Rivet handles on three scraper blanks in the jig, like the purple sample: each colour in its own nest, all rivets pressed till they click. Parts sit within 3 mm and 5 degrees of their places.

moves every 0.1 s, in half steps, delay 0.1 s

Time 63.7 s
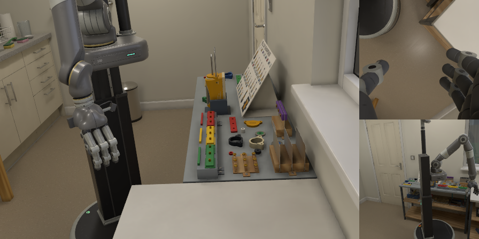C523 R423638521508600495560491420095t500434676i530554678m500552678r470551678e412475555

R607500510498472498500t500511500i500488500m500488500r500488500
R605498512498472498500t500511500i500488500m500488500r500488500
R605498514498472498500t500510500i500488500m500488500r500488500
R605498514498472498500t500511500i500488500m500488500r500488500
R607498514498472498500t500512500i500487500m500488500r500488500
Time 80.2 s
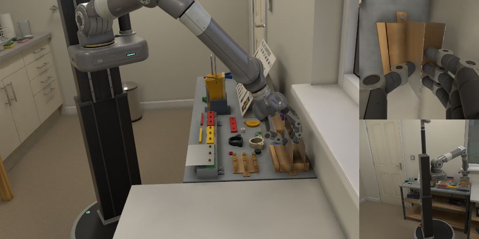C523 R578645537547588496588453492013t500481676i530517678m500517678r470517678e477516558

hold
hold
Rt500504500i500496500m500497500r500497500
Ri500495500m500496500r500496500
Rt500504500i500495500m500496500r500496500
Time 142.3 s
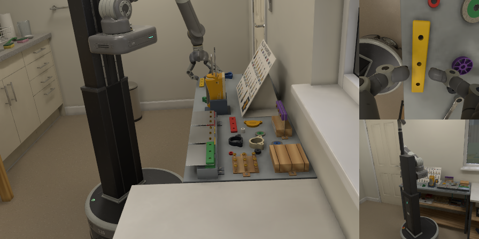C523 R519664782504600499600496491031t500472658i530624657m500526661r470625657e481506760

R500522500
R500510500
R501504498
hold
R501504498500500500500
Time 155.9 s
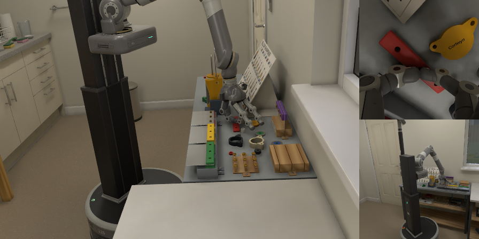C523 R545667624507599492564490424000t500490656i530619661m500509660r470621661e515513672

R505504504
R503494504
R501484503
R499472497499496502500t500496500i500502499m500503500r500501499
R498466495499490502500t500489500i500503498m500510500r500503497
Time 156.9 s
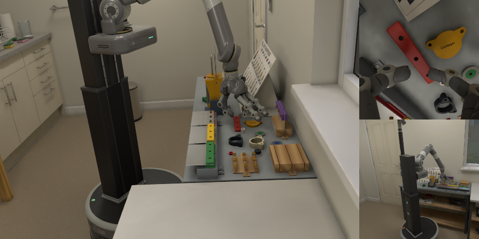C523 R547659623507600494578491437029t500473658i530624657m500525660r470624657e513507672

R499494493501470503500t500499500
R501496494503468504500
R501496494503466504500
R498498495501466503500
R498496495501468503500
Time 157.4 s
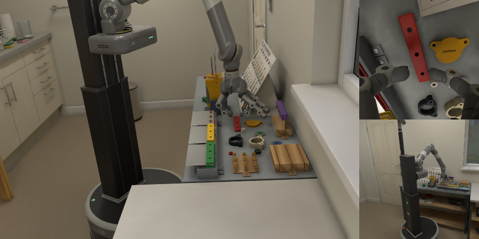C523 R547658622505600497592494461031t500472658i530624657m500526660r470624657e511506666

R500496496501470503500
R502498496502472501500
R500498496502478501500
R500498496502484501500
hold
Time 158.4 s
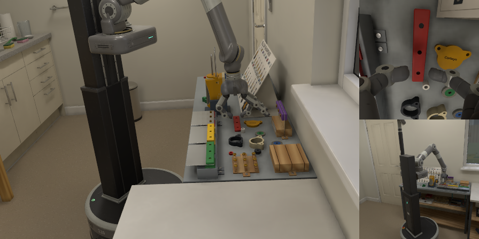C523 R547660620504600500600496491031t500472658i530624657m500526660r470624657e510506660

R501544498e507532486
R500534500
R501524503
hold
R498506499
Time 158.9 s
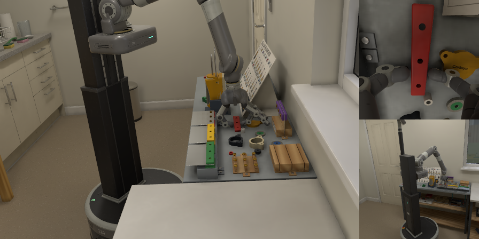C523 R547669620506600500599494490030t500472657i530624657m500525659r470624657e511514657

Rm500500501
hold
hold
Rt500499502
hold
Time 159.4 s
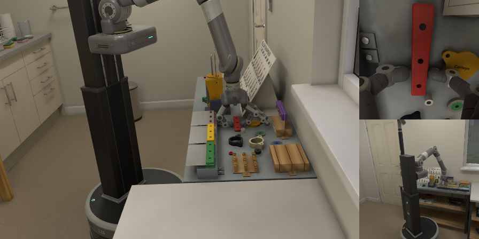C523 R547669620506600500599494490030t500473657i530624657m500525660r470624657e511514657

Rt500504501m500495500
hold
Rm500495500
Rt500502499i500499501m500493496r500499501
Rt500510495i500494505m500480488r500496504
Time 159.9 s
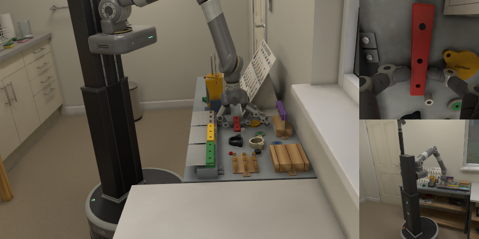C523 R547669620505600500599495490025t500475657i530624657m500523661r470624657e512514657

Rt500518490i500493506m500469479r500493506
R500502500t500520489i500492506m500468479r500492506
R500496500t500521489i500492506m500468480r500492506
R500486500i500492506r500492506
R497468501i500492505r500492505
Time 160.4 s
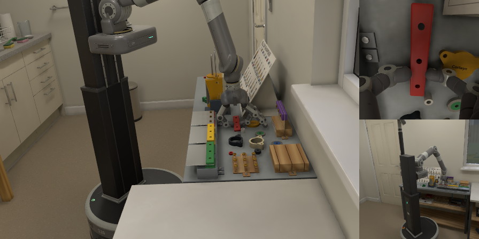C523 R547669620506600500599494490021t500476657i530614665m500520659r470615665e511514657

R495446502i500492505r500492505
R488424506i500492505r500492505
R475412506i500492505r500492505
R449416504499500502500i500492505r500492505
R426432502500500504500i500493503r500492504
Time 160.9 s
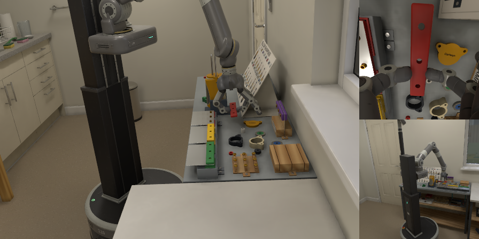C523 R543650621506600499599494491021t500476657i530602673m500520659r470602673e506499660

R410456499502500505500
R402480497e462458482
R403508498501500503500i500498501r500498501e469480467
R413530500500500504500e476498453
R440536500e486512455
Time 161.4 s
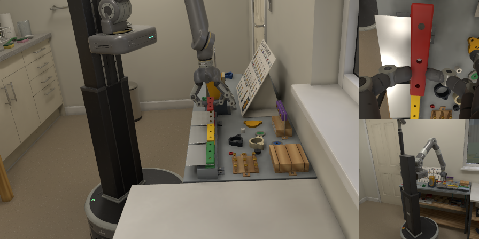C523 R517644621504600499599496491021t500476657i530596676m500520659r470595676e495484656

R466530501e493516468
R484516501e499510484
Re502504496
hold
hold
R513506495
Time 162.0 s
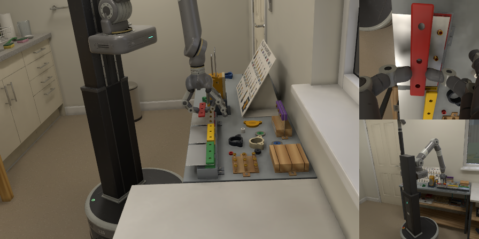C523 R510649621503600499600497491021t500476657i530595676m500520659r470595676e493487648

R525510490502500501500
R533512487
R533512487499500502500
R522516491
R513518495500500500500
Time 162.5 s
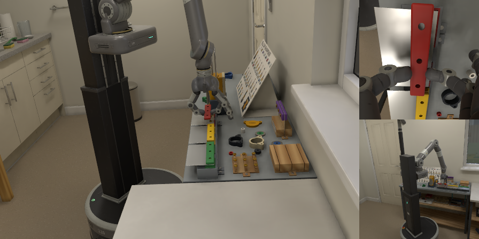C523 R517652618501600500600499491021t500476657i530595676m500520659r470595676e497491650

R505514498
R501506498
R501502498
R504504497
R504504495
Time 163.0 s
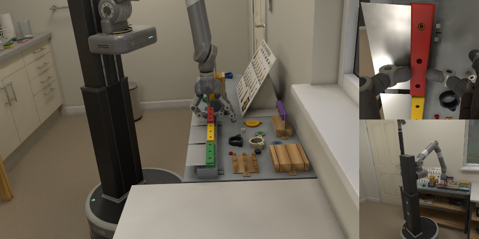C523 R519655617501600500600499491021t500476657i530595676m500520659r470595676e499494650

hold
hold
R497500501
hold
Rt500521487m500468480
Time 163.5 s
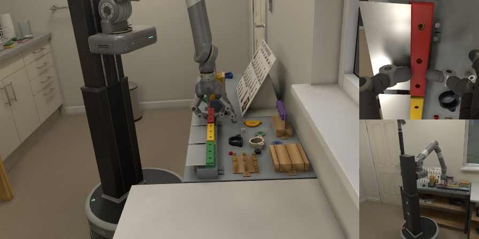C523 R519656617501600500600499491021t500476657i530595676m500520659r470595676e499495649

hold
hold
R500502500
R500504500t500516491m500475486
Rt500506497m500490496
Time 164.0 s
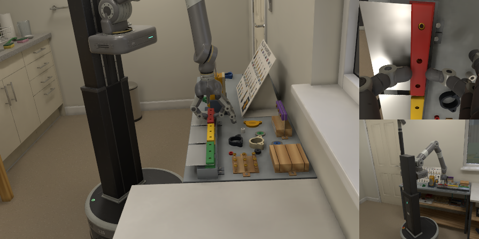C523 R519656617501600500600499491021t500477657i530595676m500520660r470595676e499495649

Rt500499500m500500501
Rt500498500m500502500
Rt500497499m500502499
Rt500496500m500503499
Rt500496500
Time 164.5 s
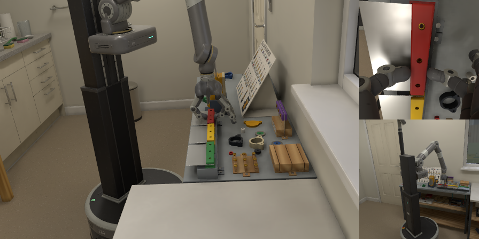C523 R519656617501600500600499491027t500474657i530595676m500523660r470595676e499495649

Rt500498500i500505497m500503500r500505497
Ri500516491r500517491
Rt500500501i500517491r500517491
R500498500i500516490r500516490
R500486500i500514490r500512491
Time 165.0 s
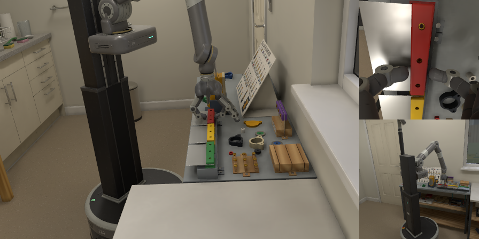C523 R519656617501600500600499491033t500471657i530610668m500526660r470611668e499495649

R500474500i500512491r500510492
R499466502r500508493
R499464502i500504497
R500466500
R501472498
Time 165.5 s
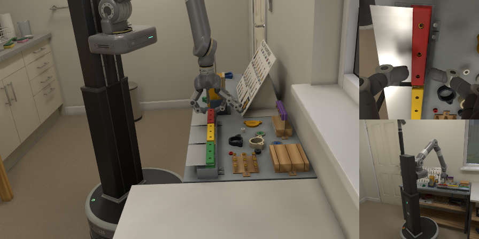C523 R519648617502600500600498491033t500471658i530624658m500526660r470623658e497490652

R498484499r500501499
Ri500502498
R500500500
hold
hold
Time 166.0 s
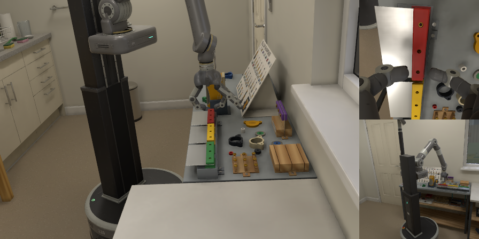C523 R519645617501600500600499491033t500471658i530623659m500526660r470625657e496487654

B500500495
Ri500503497 B500500487
B500500477
B500500468
R498500499 B500500459
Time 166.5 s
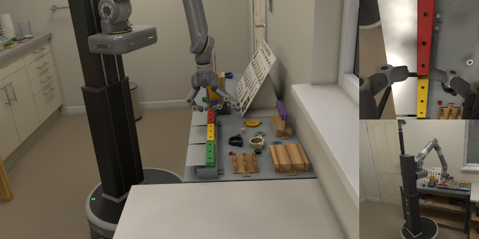C523 R515645612501600500599499486033t500471658i530623659m500526660r470625657e495487651

B500500451
R499500497 B500500444
B500500438
B500500433
B500500428
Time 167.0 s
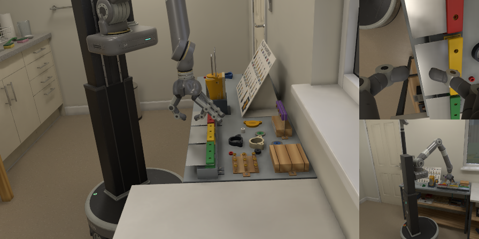C523 R494645592501600500594499465033t500471658i530622659m500526660r470625657e484487636

B500500425
R498500500 B500500422
B500500421
B500500421
B500500422
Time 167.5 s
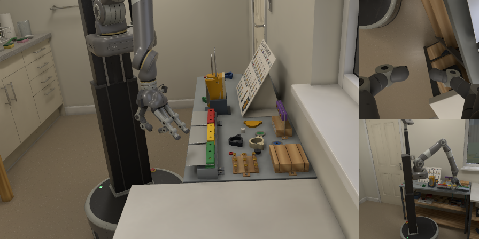C523 R459645573501600499579499439033t500471658i530622659m500526660r470625657e462487617

B500500424
B500500427
B500500431
B500500437
B500500443
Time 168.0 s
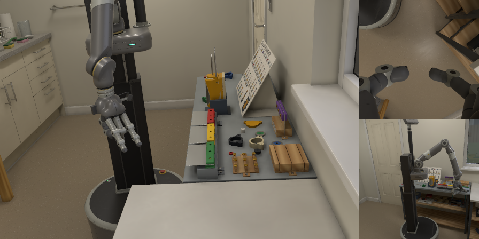C523 R422645564501600499559499419033t500471658i530622659m500526660r470625657e437487606

B500500450
R503498501 B500500458
B500500466
B500500475
B500500484
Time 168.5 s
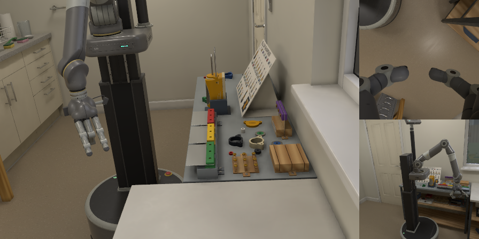C523 R401645564501600499546499411033t500471658i530622659m500526660r470625657e420487604

R502500499
B507500499
B519500501
B533500501
R499504496 B545500501
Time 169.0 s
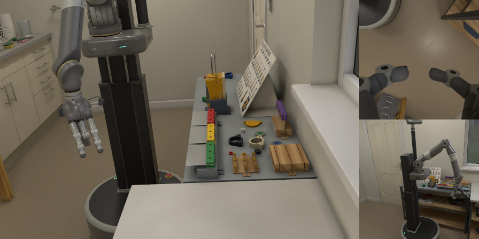C523 R397645560501600498543498410033t500471658i530622659m500526660r470625657e417487600

B553500500
B557500500
B558500500
B555500500
B547500500
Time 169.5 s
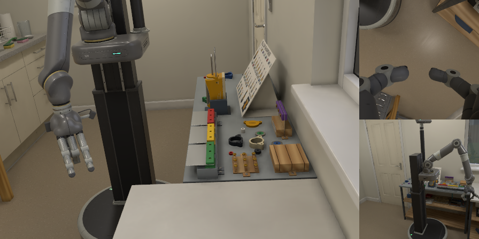C523 R395645529501600499543499410033t500471658i530622659m500526660r470625657e415487571

B537500500
B525500500
B511500501
B501500507
B499500519
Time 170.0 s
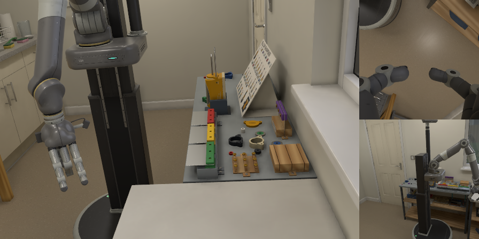C523 R394645514501600499543499410033t500471658i530622659m500526660r470625657e414487553

B500500534
R503502498 B500500547
B500500558
B500500565
B500500570
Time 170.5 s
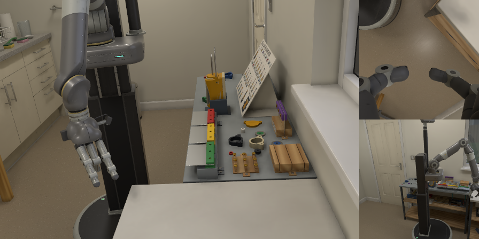C523 R417645515501600499558499418033t500471658i530622659m500526660r470625657e427487555

R502500499 B500500571
B500500569
B500500564
B500500556
R498500498 B500500546
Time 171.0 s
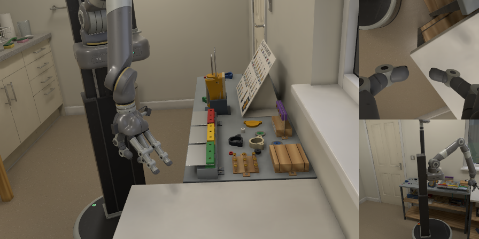C523 R452645521501600499577499436033t500471658i530622659m500526660r470625657e452487564

B500500533
R498500498 B500500519
hold
R496500498
hold
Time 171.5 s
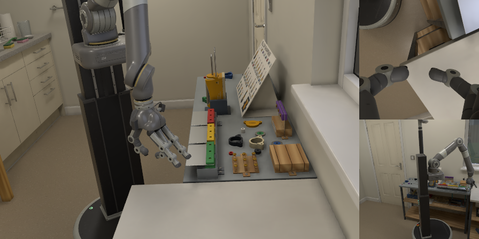C523 R462645525501600499582499443033t500471658i530622659m500526660r470625657e461487569

hold
hold
R518496505500492500500t500505500i500502498m500495500
R539490512500484500500
R561484520500478500500m500495500
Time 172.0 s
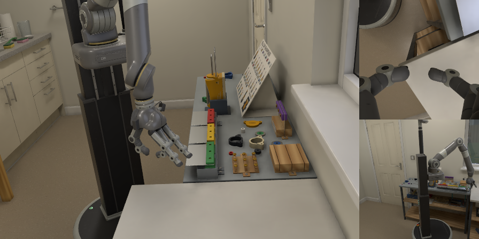C523 R465645526501600499585499447028t500473658i530622660m500524660r470625657e461487569

R578482525500472500500t500503500m500495500
R588482524500468500500t500503500
R590482526500466500500t500503500
R590482528500464500500t500499500
R590484528500466500500t500503498i500502498m500494497r500497503e539502540
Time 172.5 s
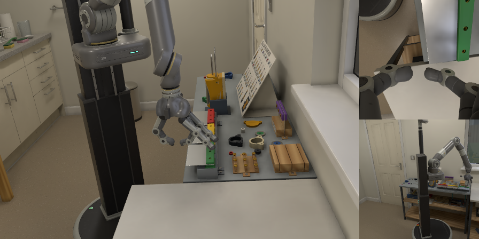C523 R487640533501600500596499473018t500477658i530621660m500518660r470625657e470485578

R590488528500466500500t500502499i500503497m500499500r500500501e538506536
R590492528500466500500t500503498i500502498m500496498r500498501e534510530
R588500526500466498500t500501501i500505496m500503502r500501499e532516524
R584508527500466498500r500502498e531520518
R574512525500466500500
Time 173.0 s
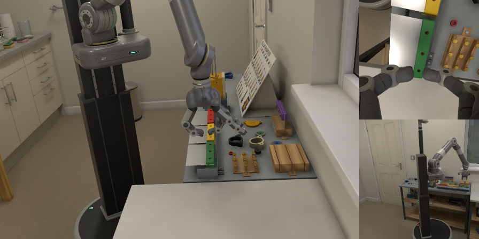C523 R512638541501600500600499507014t500479657i530622659m500516659r470621660e480487588

R564516522500466500500m500501500
R549520517500466498500
R541520513500466498500
R533522510500468500500
R529524510500468500500
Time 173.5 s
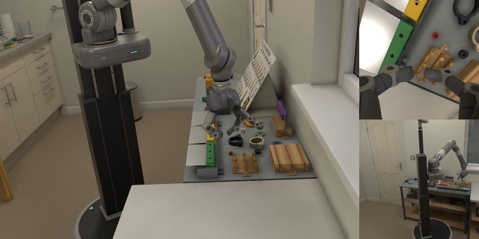C523 R527643546501600501592499539016t500479658i530625657m500518660r470623659e486494589

R525528508500468498500
R520530507500470498500
R514532505500478498500
R510530503500486500500
R506516500500494500500
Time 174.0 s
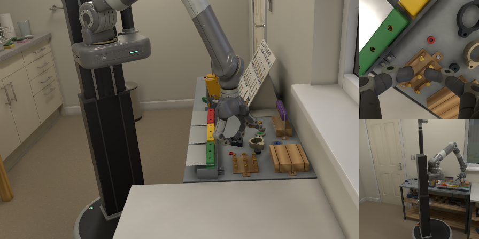C523 R533650548501600501580498561016t500479658i530625657m500518660r470623659e489501586

R502504502
hold
hold
R502514500500504500500
R502530500500510500500
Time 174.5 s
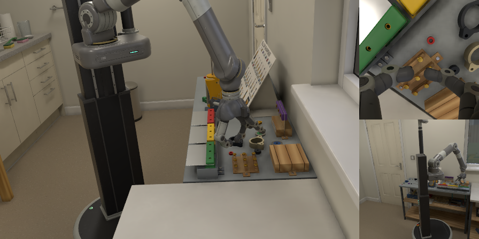C523 R534653548501600501578498562016t500479658i530625656m500518660r470623659e489503586

R502538500500510498500
R500540500500506498500
R500534500
R500526500
R500512500
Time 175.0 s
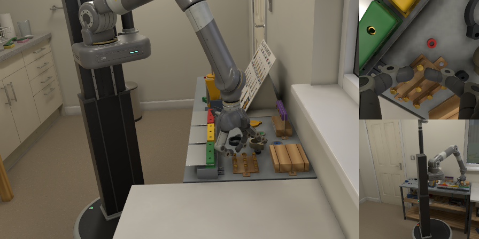C523 R534663548502600501582498558016t500479658i530625656m500518660r470623659e492511584

hold
hold
R500500500
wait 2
Rt500506500m500495500r500502498
hold
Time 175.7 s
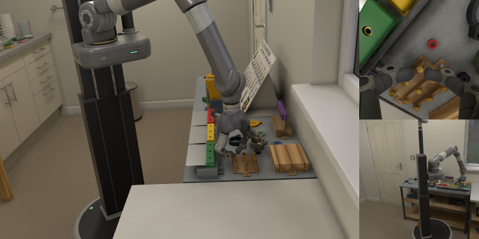C523 R534664548502600501582498558016t500479658i530625656m500518660r470623659e492512583

Rm500495500
Rt500504500m500499500
Rt500504500m500501500
Rt500500499i500499501m500498499
Rt500501498i500495504m500494497r500499501
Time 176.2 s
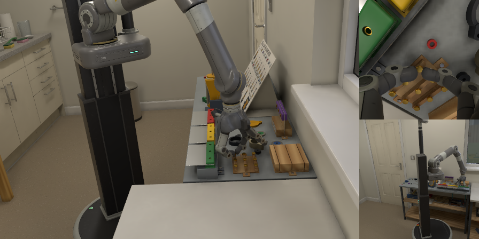C523 R534664548502600501582498558006t500486659i530625656m500515660r470622660e492512583

Ri500493506m500493497r500495504
R498496500t500502498i500493506r500493505
R498488500i500492506r500493505
R498476502500504500500i500492506r500492506
R498464506500510500500i500492506r500492505
